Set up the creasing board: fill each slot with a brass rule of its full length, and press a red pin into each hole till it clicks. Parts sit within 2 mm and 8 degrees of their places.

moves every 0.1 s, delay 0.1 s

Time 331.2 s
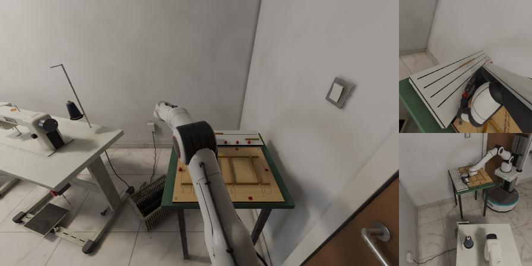C536 R483665442501600499594500534008t525545654i525588657m509562605r486557594l469555585e493573334 E477536

R501499499t500504501i501495500
hold
Rt500504500i501495500
Rt499503500i500495500
Rt499503500i500495500
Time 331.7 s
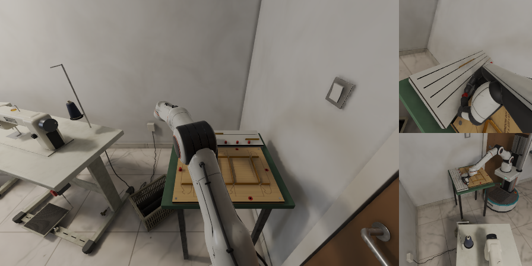C536 R483665442501600499594500534002t525549655i526584657m509562605r486557594l469555585e493573334 E477536

Rt500500499i500498499
Rt502509495i502490494m500500497r500500497l501501497
Rt503518490i504483489m500499495r500500496l501501496
Rt503521488i504480487r500500496
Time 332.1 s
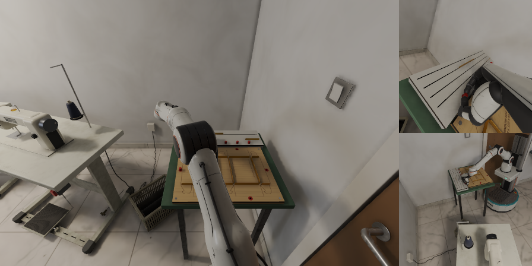C536 R483665442501600499594500534000t525551654i526580656m509562603r486557592l470556583e493573334 E477536

Rt503520489m500500495r500500496l501501496
R500497499t503521489i501479488m500500495r500500496
R500494499r500500496l501501497
R501489499m500500496r500501496l500501497
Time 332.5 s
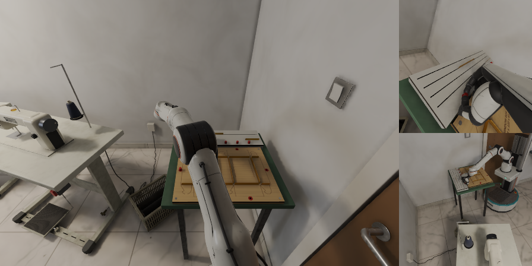C536 R483665442501600499594500534000t524552653i527580656m509562598r486557588l470557579e493573334 E477536

R501483499m500500496r500501496l500501497
R501481497
R502485492t504522489m500501496r499501496l500501497
R505491484
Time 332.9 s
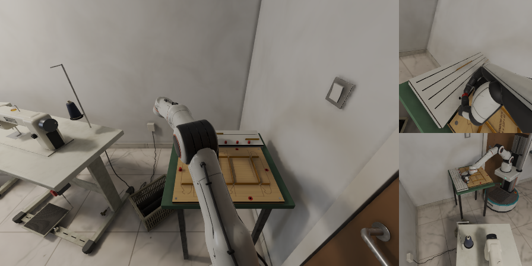C536 R484658441501600500594500534000t524552654i527580656m509561592r486558583l470558575e494570331 E477536

R508496471
R510498460m500502499r500502498l500500499
R512499452
R512499451
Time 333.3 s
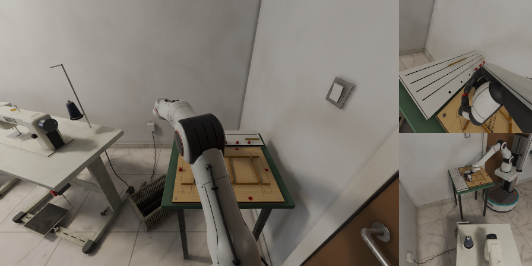C536 R489655434501600500594500535000t524552654i527580656m509563590r486559580l469559573e500558327 E477536

R513500449
R513500450
R513500449
R512499450
